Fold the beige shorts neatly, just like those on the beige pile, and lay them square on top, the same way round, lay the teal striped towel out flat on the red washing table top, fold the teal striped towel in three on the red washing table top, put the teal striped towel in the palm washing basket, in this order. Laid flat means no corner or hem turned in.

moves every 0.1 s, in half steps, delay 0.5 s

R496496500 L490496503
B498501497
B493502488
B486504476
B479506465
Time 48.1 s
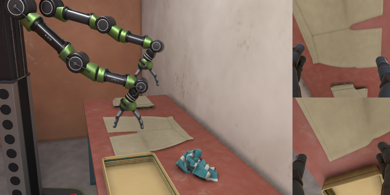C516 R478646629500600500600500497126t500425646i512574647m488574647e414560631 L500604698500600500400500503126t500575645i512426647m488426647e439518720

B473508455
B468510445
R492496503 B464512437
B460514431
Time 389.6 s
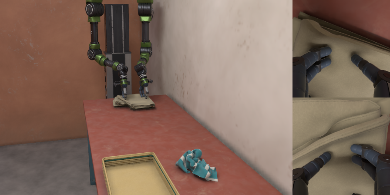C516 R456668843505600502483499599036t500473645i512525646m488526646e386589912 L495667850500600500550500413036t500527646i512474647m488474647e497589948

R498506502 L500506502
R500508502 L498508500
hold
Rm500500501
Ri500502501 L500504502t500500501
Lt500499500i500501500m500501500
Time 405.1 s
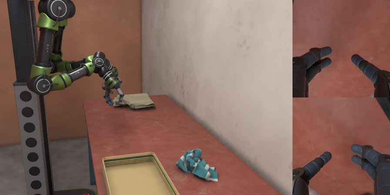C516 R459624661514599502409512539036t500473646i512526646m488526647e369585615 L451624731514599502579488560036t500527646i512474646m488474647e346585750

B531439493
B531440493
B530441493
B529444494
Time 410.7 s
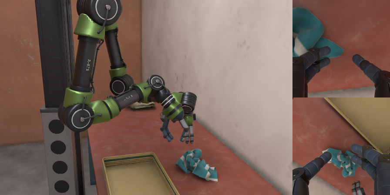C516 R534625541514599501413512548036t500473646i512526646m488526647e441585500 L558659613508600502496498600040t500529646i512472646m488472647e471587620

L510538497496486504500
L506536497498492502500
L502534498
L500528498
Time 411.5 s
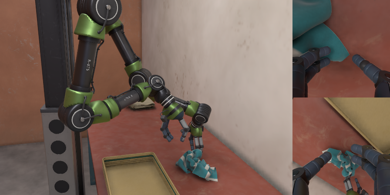C516 R534625541514599501413512548036t500473646i512526646m488526647e441585500 L566675612501600497471503596040t500529646i512472646m488472647e496579615

L498500500498500500500t500499500m500501500
L498502498t500495499i500503500m500504499
L498502496496500498500t500488497i500509498m500509498
Lt500485496i500511498m500511498
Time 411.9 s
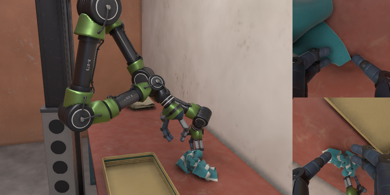C516 R534625541514599501413512548036t500473646i512526646m488526647e441585500 L566678612501600497471503596040t500529646i512472646m488472647e498578614

L498502496t500480493i500516496m500516496
L500500496t500482493i500516495m500516495
Lt500487495i500512496m500512496
L500498496t500496500i500505499m500506499
Lt500502503i500500502m500502501
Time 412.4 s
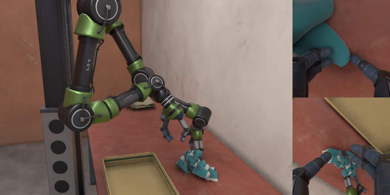C516 R534625541514599501413512548036t500473646i512526646m488526647e441585500 L566678611501600496471505596028t500523644i512477646m488477646e498578615

L498498496498500500500t500503503i500498502m500501501
Lt500503503i500499502m500500501
L498500496
Li500499501
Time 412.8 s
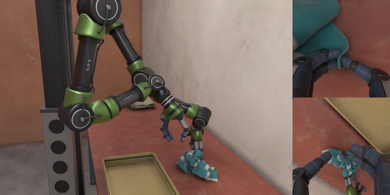C516 R534625541514599501413512548036t500473646i512526646m488526647e441585500 L566678611501600495471505596000t500506638i512491642m488490642e498578615

L500498496t500499500i500501500m500501500
L498498496498500498500t500495498i500503499m500504499
Lt500493497i500505498m500506498
L498500496t500488494i500510496m500510496
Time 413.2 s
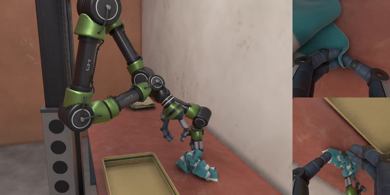C516 R534625541514599501413512548036t500473646i512526646m488526647e441585500 L566678610501600494471506596002t500509642i512490644m488491644e498578614

Lt500490495i500509497m500509497
Lt500489495i500510497m500509497
Lt500488494i500510496m500510496
Lt500487494i500511496m500511496
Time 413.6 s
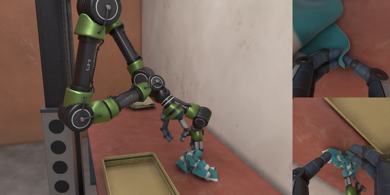C516 R534625541514599501413512548036t500473646i512526646m488526647e441585500 L566678609502600494471507596000t500507642i512491644m488492644e498578614

Li500511495m500511495
hold
Lt500486493m500512495
hold
Li500512495
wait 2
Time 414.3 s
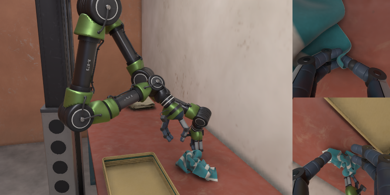C516 R534625541514599501413512548036t500473646i512526646m488526647e441585500 L566678609502600493471507596000t500505642i512494644m488494644e498578614

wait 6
L493492507500498498500
L488482515497498494500
L480474522497498492500m500512494
L479470527497496490500
L475468529497496490500
L473466531495496491500
L468466536497496492500
L466466538497496492500
L463464542499496494500
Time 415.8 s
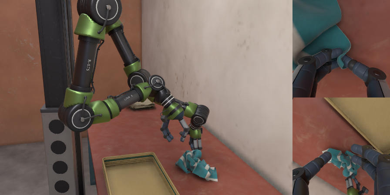C516 R534625541514599501413512548036t500473646i512526646m488526647e441585500 L564675611505600492470509595000t500505642i512494644m488494644e489582617

L461464545499496494500
L459464545499496494500
L457464545
L453464548500496496500
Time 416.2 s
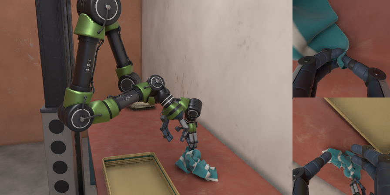C516 R534624541514599501413512548036t500473646i512526646m488526647e441585500 L561670616510599490469513594000t500505642i512494644m488494644e479586621

L453464548499496494500
L451466550499496494500
L451468550499496494500
L449470548499496494500
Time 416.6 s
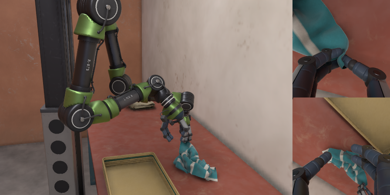C516 R534625541514599501413512548036t500473646i512526646m488526647e441585500 L553663625515598489467515593000t500505642i512494644m488495644e465588624

L449472546
L449476546500498496500
L451478544500496496500
L452482542501496494500
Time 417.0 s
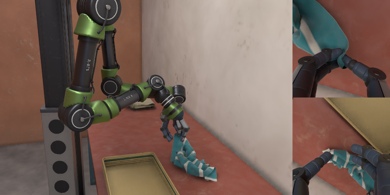C516 R534625541514599501413512548036t500473646i512526646m488526647e441585500 L545656634518598489465517592000t500505642i512494644m488495644e453589625

L454484539
L458486537500498496500
L461488533500498496500
L465492528
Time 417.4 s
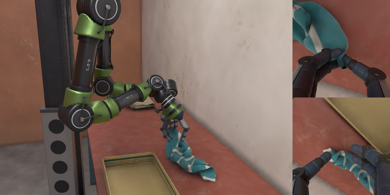C516 R534624541514599501413512548036t500473646i512526646m488526647e441585500 L536652643521597489464519591000t500505642i512494644m488495644e444588624

L470492523502498498500
L481496514
hold
hold
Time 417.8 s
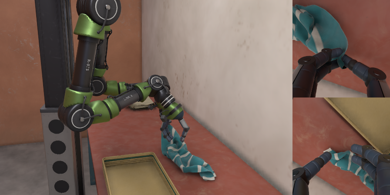C516 R534624541514599501413512548036t500473646i512526646m488526647e441585500 L529649649524596489463520591000t500505642i512494644m488495644e438587622

hold
hold
L498498500
hold
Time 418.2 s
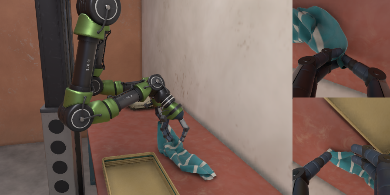C516 R534624541514599501413512548036t500473646i512526646m488526647e441585500 L524648653526596489463520590000t500505642i512494644m488495644e433586619

L500498500
L502500498 B499501500
L504500496 B498501501
L506500495 B497502501
L507498493 B497502502
L511498493 B496503502
L513498490 B495503502
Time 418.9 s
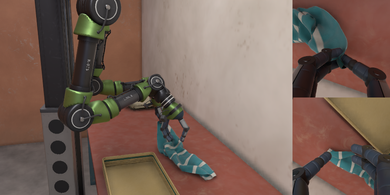C516 R534624541514599501413512548036t500473646i512526646m488526647e441585500 L524648653526596490462520590000t500505642i512494644m488495644e433586619

L515498488500502498500 B495504502
L517500486 B494504503
L519500486498502500500 B493505503
L520500484 B493505503
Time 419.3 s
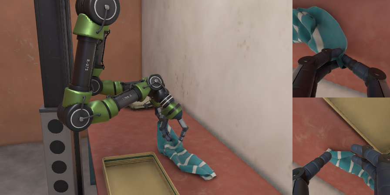C516 R533624542514599501413512547036t500473646i512526646m488526647e440585500 L523648654526596490462520590000t500505642i512494644m488495644e433587620

L522498483500502500500 B492506503
L526498481 B491506504
L526498481500502500500 B491506504
L528498479 B491507504
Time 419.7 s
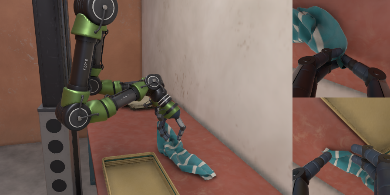C516 R530625544514599501412512547036t500473646i512526646m488526647e438585502 L523648654526596490462520590000t500505642i512494644m488495644e432587623

L532500476498502500500 B490507505
L532500476 B489507505
L534498476500504498500 B489508505
L533498474 B489509505
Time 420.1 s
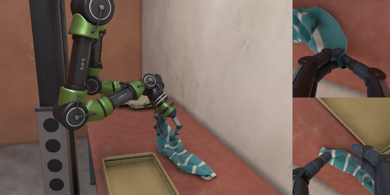C516 R526624548514599501412512545036t500473646i512526646m488526647e434585505 L523648654526596490462520590000t500505642i512494644m488495644e431588628

L535498474 B488508505
L537500474500502500500 B488508505
L539498471500504500500 B487509506
L539498469 B487510506
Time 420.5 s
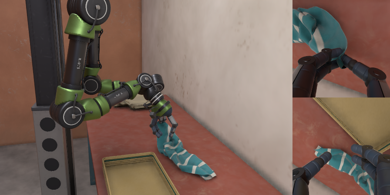C516 R522625552514599501411512544036t500473646i512526646m488526647e432585507 L523648654526596489462520590000t500505642i512494644m488495644e430588631

L539498471498504500500 B487509506
L539498471 B487509506
L543498469 B486510506
L541498467500504500500 B486510506
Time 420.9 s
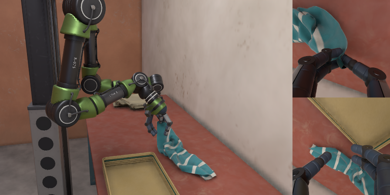C516 R517624556514599501410512543036t500473646i512526646m488526647e427585510 L523648654526596490462520590000t500505642i512494644m488495644e429589635

L541498469 B486510506
L543498469500504498500 B486510506
L543498469 B486510506
L543498469500504500500 B486509506
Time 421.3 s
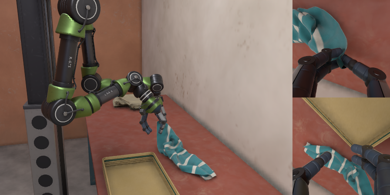C516 R511625562514599502410512541036t500473646i512526646m488526647e422585513 L523648654526596489462520590000t500505642i512494644m488495644e429589640

L543498469 B486509507
L543498467500504500500 B486510507
L541498467 B486510506
L541498469 B486510506
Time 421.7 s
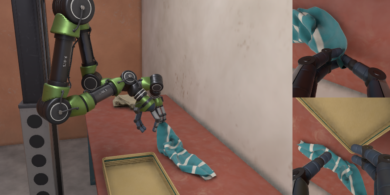C516 R504624567514599502409512539036t500473646i512526646m488526647e415585518 L523648654526596489462521590000t500505642i512494644m488495644e429588644

L541498471500502500500 B487509506
L541498471500504500500 B487509506
L541498469 B487509506
L539498469500504498500 B487509505
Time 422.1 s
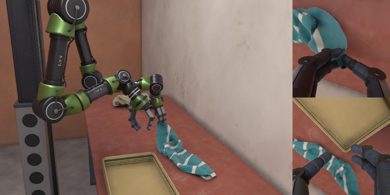C516 R498625572514599502408512538036t500473646i512526646m488526647e411585520 L523648654526596489462520590000t500505642i512494644m488495644e429587646

L537498472 B488509505
L535498474 B488509505
L536498476500502500500 B488508505
L534498476 B489508505
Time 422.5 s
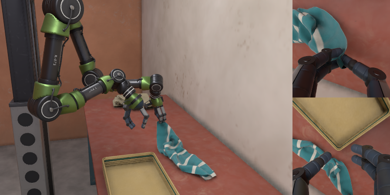C516 R491625577514599502407512536036t500473646i512526646m488526647e404585524 L523648654526596489462520590000t500505642i512494644m488495644e429585649

L533498474500504500500 B490508505
L532498476 B490507505
L530498479 B490506504
L528498479500502500500 B490506504
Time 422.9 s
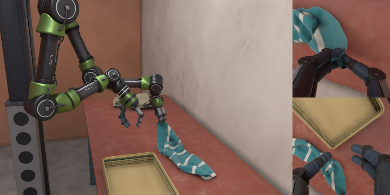C516 R485624581514599503407512534036t500473646i512526646m488526647e399585527 L523648653526596489462520590000t500505642i512494644m488495644e429582650

L524498479 B491506504
L522498481 B492506504
L522498483500502498500 B493506503
L521498486 B493505503
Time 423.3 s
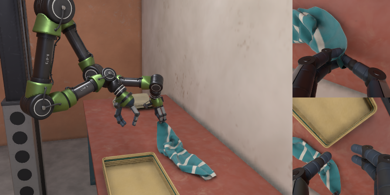C516 R480625585514599503406512533036t500473646i512526646m488526647e395585529 L523648653526596489462520590000t500505642i512494644m488495644e430579651

L519498488 B494504503
L517498488500502500500 B495504503
L513498488 B495503502
L513498490 B496503501
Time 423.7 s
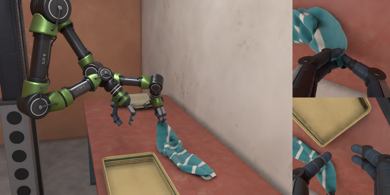C516 R476624587514599503406512532036t500473646i512526646m488526647e393585531 L523648653526596490462520590000t500505642i512494644m488495644e431577652

L509498491 B497502501
L507498493 B497502501
L504498496 B498502501
L502498498
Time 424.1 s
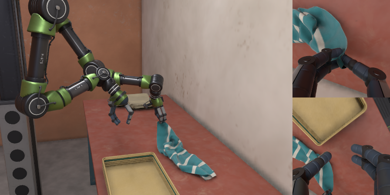C516 R474625589514599503406512531036t500473646i512526646m488526647e390585532 L523648653526596489462520590000t500505642i512494644m488495644e431575653

hold
hold
hold
hold
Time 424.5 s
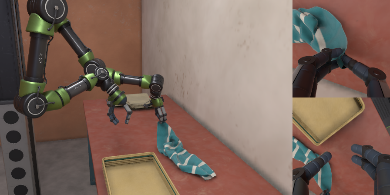C516 R472625590514599503406512531036t500473646i512526646m488526647e388585533 L524648653526596489462520590000t500505642i512494644m488495644e432573653

hold
hold
hold
hold
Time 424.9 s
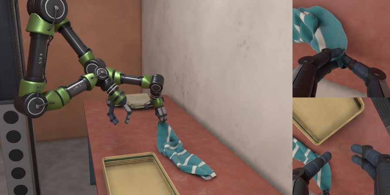C516 R472625590513599503406512531036t500473646i512526646m488526647e388585533 L524648653526596489462520590000t500505642i512494644m488495644e432572653

R500498500502502500500 L498486502502500498500
R500496500 L498474504504500496500
R500494500504504500500 L497462506505500493500
R500494502506504499500 L497454506505500491500
R502492502508504499500 L497450508505500491500
R502492502508504499500 L497446510507500489500
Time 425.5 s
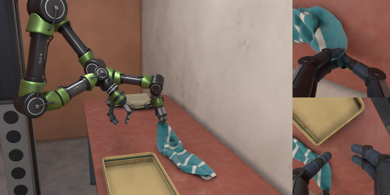C516 R472625590514599503406512531036t500473646i512526646m488526647e388585533 L524648653526596489462520590000t500505642i512494644m488495644e432572653

R504492500508506497500 L497440510507500489500
R504492500508506497500 L495436511507502487500
R504490500508508499500 L495432511509502487500
R504490502508508499500 L495430511509500487500
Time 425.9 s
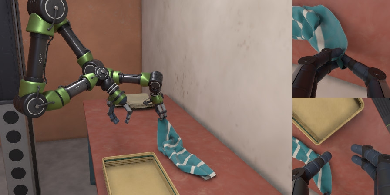C516 R473624590514599505406511533036t500473646i512526646m488526647e388585533 L524642654529595492463519591000t500505642i512494644m488495644e429574653

R504490502510508499500 L495424513511500487500
R504490502510506499500 L493422513511500487500
R504490502510508499500 L493420513510500485500
R504488502510508499500 L493416513510500485500
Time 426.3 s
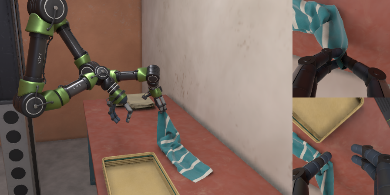C516 R474623591515598510408510537036t500473646i512526646m488526647e387585533 L524632656536593496464518592000t500505642i512494644m488495644e424577653

R506488501512508499500 L491414513508500483500
R506488499512508499500 L492414515506500483500
R506488499512508497500 L490412515506500481500
R504488502512510497500 L490410515506498481500
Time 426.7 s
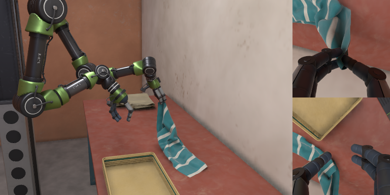C516 R475621591516598515410508542036t500473646i512526646m488526647e386585534 L523617658544590502466515593000t500505642i512494644m488495644e420579653

R504488502510510499500 L488410515506498481500
R506490501512510499500 L486410516504498481500
R506490501512508499500 L486408516506498481500
R506488501512508499500 L485408514506498481500
